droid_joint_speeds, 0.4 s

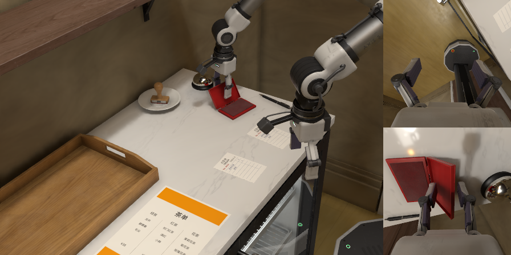R joints 127 8 83 -13 -42 -30, 639 -328 45, 4 -6 -100, 53 -84 8, 41. L joints 149 0 96 0 -53 0, 564 248 187, 0 0 -100, 0 -100 0, 96. Torso joints 663. Camera 883 1030 886, -8 -81 -58, -99 14 -6

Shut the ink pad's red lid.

[0.00, 0.00, 0.00, 0.01, 0.00, -0.01, 0.72, 0.00, 0.00, 0.00, 0.00, 0.00, 0.00, 0.00, 0.000]
